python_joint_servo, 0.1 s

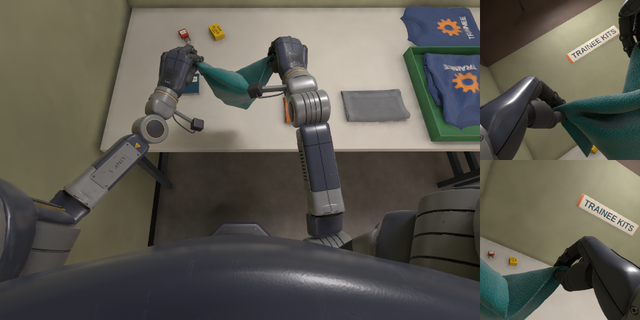R joints -67 7 55 106 -11 -34 17, 563 -84 370, 60 21 -77, 80 -7 60, 0, tips 16 44 123, 19 58 126, 4 57 125, -12 51 122, -27 53 109. L joints 75 34 -110 93 -103 -19 136, 569 116 356, 80 -29 -53, -50 18 -85, 0, tips 14 -41 125, 24 -53 127, 5 -53 126, -13 -47 121, -28 -49 110. Torso joints 820. Base. Head 0 69. Camera 89 1 855, 36 0 -93, 0 -100 0
right.servo_j([-1.170, 0.123, 0.964, 1.842, -0.187, -0.599, 0.298])
right.gripper.move(0.000)
right.move_thumb(0.016, 0.044, 0.123)
right.move_index(0.019, 0.058, 0.126)
right.move_middle(0.004, 0.057, 0.125)
right.move_ring(-0.012, 0.051, 0.122)
right.move_little(-0.027, 0.053, 0.109)
left.servo_j([1.315, 0.586, -1.914, 1.626, -1.806, -0.328, 2.366])
left.gripper.move(0.000)
left.move_thumb(0.014, -0.041, 0.125)
left.move_index(0.024, -0.053, 0.127)
left.move_middle(0.005, -0.053, 0.126)
left.move_ring(-0.013, -0.047, 0.121)
left.move_little(-0.028, -0.049, 0.110)
torso.move(0.820)
base.move(0.000, 0.000, 0.000)
head.move(-0.001, 1.200)

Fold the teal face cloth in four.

right.servo_j([-1.143, 0.185, 0.941, 1.910, -0.261, -0.728, 0.199])
right.move_thumb(0.018, 0.067, 0.112)
right.move_index(0.020, 0.040, 0.119)
right.move_middle(0.004, 0.050, 0.122)
right.move_ring(-0.012, 0.052, 0.122)
right.move_little(-0.027, 0.054, 0.109)
left.servo_j([1.308, 0.621, -1.948, 1.602, -1.831, -0.374, 2.426])
left.move_thumb(0.019, -0.073, 0.110)
left.move_index(0.019, -0.034, 0.118)
left.move_middle(0.005, -0.043, 0.121)
left.move_little(-0.028, -0.049, 0.109)
